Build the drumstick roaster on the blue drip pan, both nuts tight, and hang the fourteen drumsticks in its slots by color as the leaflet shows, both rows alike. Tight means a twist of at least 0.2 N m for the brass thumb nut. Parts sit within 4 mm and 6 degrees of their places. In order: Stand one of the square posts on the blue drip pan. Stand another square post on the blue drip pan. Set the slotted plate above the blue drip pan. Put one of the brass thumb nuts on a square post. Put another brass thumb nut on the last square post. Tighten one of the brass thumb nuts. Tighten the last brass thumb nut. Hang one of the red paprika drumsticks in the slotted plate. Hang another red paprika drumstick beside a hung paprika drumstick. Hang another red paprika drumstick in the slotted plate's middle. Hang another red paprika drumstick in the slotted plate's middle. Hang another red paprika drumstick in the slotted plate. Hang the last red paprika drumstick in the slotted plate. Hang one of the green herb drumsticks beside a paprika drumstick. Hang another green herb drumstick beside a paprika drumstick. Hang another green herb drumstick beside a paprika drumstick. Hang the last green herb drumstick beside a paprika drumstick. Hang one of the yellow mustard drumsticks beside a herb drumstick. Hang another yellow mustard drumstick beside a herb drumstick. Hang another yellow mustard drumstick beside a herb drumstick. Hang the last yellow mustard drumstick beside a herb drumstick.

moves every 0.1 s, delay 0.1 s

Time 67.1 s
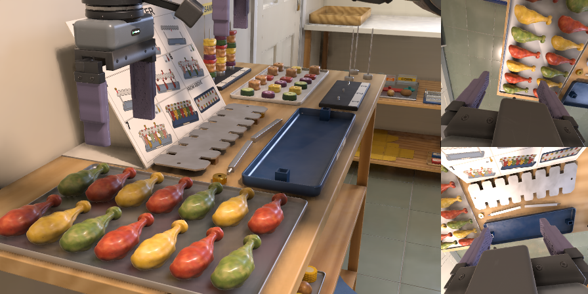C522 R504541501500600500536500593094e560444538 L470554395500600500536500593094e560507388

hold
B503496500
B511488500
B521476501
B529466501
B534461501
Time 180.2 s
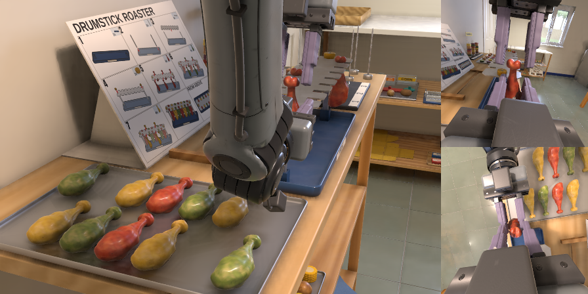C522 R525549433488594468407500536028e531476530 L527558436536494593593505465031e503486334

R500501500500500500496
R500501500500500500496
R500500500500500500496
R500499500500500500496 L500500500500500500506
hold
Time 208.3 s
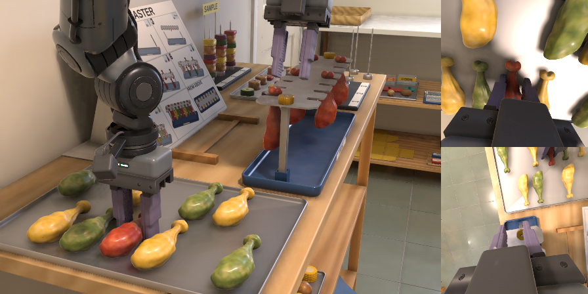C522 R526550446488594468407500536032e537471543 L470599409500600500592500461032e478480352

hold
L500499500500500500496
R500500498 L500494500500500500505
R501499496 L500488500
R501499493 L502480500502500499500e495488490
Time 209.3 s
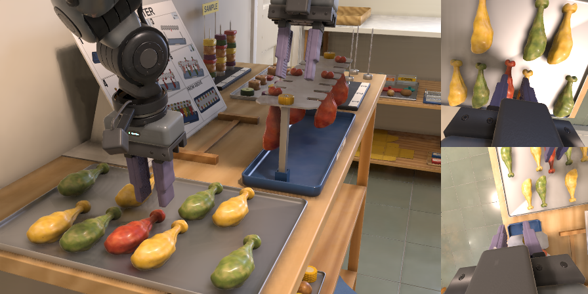C522 R527549440488594468407500536032e534473537 L482583414512595530592501461026e480470337

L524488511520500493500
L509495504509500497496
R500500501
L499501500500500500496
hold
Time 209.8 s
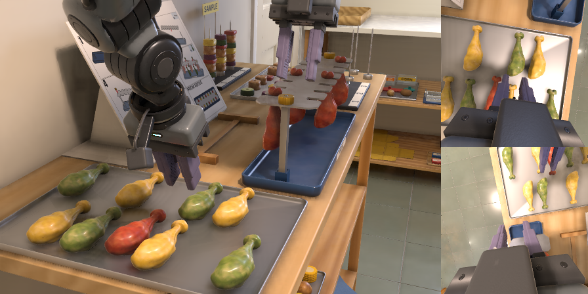C522 R528549439488594468407500536032e533474536 L486581416516590542592502461018e484468332

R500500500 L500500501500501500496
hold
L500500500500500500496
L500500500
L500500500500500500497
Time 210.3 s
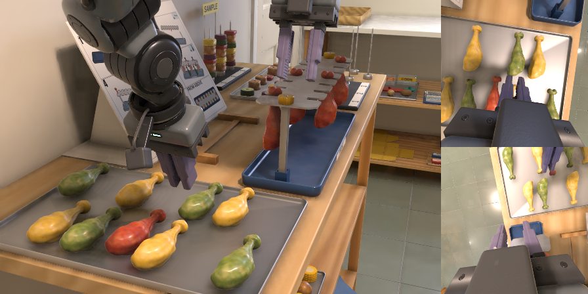C522 R528549439488594468407500536032e533474536 L486581416516590542592502461010e484468332

hold
L499500500499500500540
R501500502 L496501499497500501540
R502499505 L492501497493501503540
R504498509 L486502494487502506540
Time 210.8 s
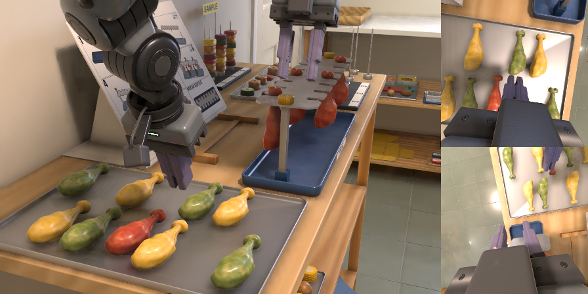C522 R528548440488594468407500536032e534473537 L484581415513593534591502459009e482468333

R505497513 L480502491482502508540
R506497515 L477504490480502508528
R506497515 L477506490480502508500
R506497514 L483511493485502506500
R506497513 L490515496490501504500
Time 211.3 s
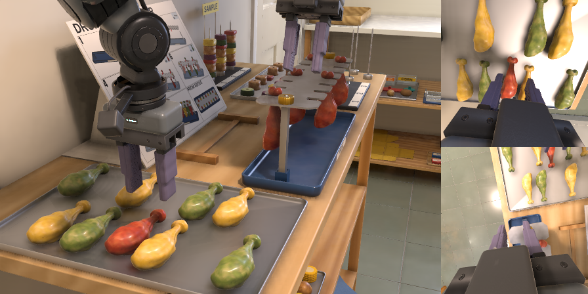C522 R531547448488594468407500536032e538471545 L473584411502600505590501456045e477473345

R505498509 L496515496
R503499506 L499512499
L500506499
R500500501 L500502500
hold
